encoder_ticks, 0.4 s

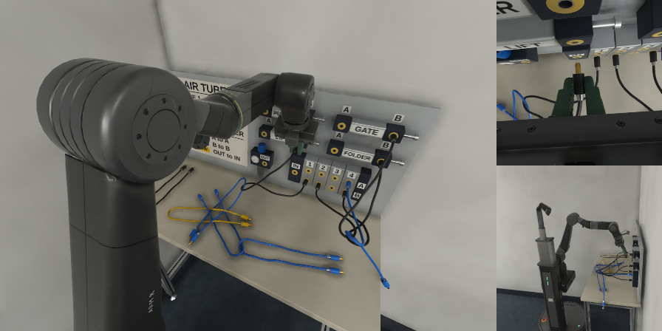R joints 90 33 60 0 63 0, -11 -643 1057, -1 -41 -91, -100 0 0, 13. Torso joints 361. Base. Head -63 37. Camera -131 -80 1417, 36 -71 -60, -89 -45 0
3077,2425,2728,2046,2762,2044,13,361,0,0,2048,1331,2470

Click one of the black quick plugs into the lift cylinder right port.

3080,2441,2698,2057,2780,2032,0,361,0,0,2048,1332,2470
